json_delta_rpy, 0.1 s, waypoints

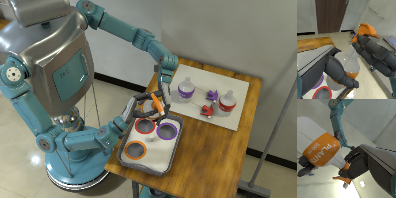R 593 -29 1188, 80 60 3, -52 67 53, 26, tips 15 23 125, 21 65 126, 5 64 125. L 561 -19 1106, -40 -77 -50, -89 20 40, 86, tips 14 6 123, 21 -106 124, 4 -84 127. Base. Camera 963 -708 2151, -32 55 -77, 86 51 0

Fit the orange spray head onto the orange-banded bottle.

{"right": {"position": {"x": -1.4, "y": 1.0, "z": -3.3}, "rotation": {"roll": -2.1, "pitch": 1.7, "yaw": -4.8}, "grip": 0.11, "thumb": {"thumb_x": 2.8, "thumb_y": 16.1, "thumb_z": -4.0}, "index": {"index_x": -0.7, "index_y": -11.7, "index_z": -4.0}, "middle": {"middle_x": -0.5, "middle_y": -1.4, "middle_z": -1.0}}, "left": {"position": {"x": 0.4, "y": -0.7, "z": 2.0}, "rotation": {"roll": 0.1, "pitch": 0.7, "yaw": 0.0}, "grip": 0.74, "thumb": {"thumb_x": -0.5, "thumb_y": -20.0, "thumb_z": 2.1}, "index": {"index_x": -0.4, "index_y": 16.3, "index_z": 4.2}, "middle": {"middle_x": 0.0, "middle_y": 9.1, "middle_z": -1.5}}, "base": {"forward": 0.2, "left": 0.1, "turn_left": 0.0}}
